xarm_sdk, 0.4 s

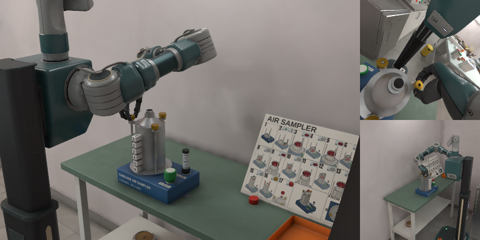R 392 25 262, -2 1 -100, -99 13 2, 19, tips 16 31 123, 23 66 125, 6 66 125, -10 43 56, -22 42 51. Base. Camera -692 -896 772, 78 51 -35, 55 -84 -1
arm.set_servo_cartesian([391.8, 25.3, 262.4, 178.8, 0.3, -97.5])
arm.set_gripper_position(172)
arm.move_thumb(16.4, 31.3, 123.3)
arm.move_index(23.3, 65.6, 125.4)
arm.move_middle(6.3, 65.9, 125.0)
arm.move_ring(-10.2, 43.3, 55.8)
arm.move_little(-21.8, 41.6, 50.9)
base.move(0.0, 0.0, 0.0)

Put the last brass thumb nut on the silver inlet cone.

arm.set_servo_cartesian([392.1, 24.9, 259.4, 178.9, 0.3, -97.5])
arm.set_gripper_position(41)
arm.move_thumb(17.4, 52.0, 115.5)
arm.move_index(21.8, 56.0, 122.8)
arm.move_middle(5.7, 53.7, 120.1)
arm.move_ring(-10.2, 43.0, 55.7)
arm.move_little(-21.4, 41.6, 50.9)
